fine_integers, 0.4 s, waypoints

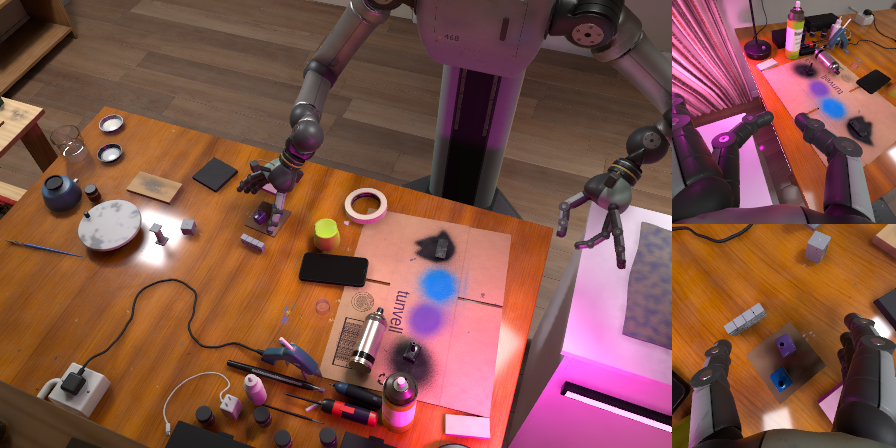R 562 -403 58, 50 -43 -75, -64 -77 1, 126, tips 0 -73 146, 23 74 146, 0 74 147, -23 74 146. L 515 318 220, 79 -37 -50, -43 -90 -1, 24, tips 0 22 145, 23 -103 129, 0 -20 147, -23 -103 129. Camera 1323 185 1217, -54 -27 -80, -38 92 -5
56175,-40308,5779,25686,-9286,9627,12610,0,-7337,14561,2303,7406,14624,0,7377,14676,-2303,7420,14617,51524,31778,21982,24827,-5659,14450,2393,0,2177,14488,2303,-10273,12895,0,-1986,14670,-2303,-10275,12893

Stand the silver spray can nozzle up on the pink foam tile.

56250,-40164,8410,25798,-9215,9653,10642,0,-6210,14433,2303,6042,14653,0,5907,14624,-2303,5890,14660,51532,31837,21960,24827,-5696,14403,2452,0,2197,14476,2303,-10321,12927,0,-2020,14670,-2303,-10324,12925
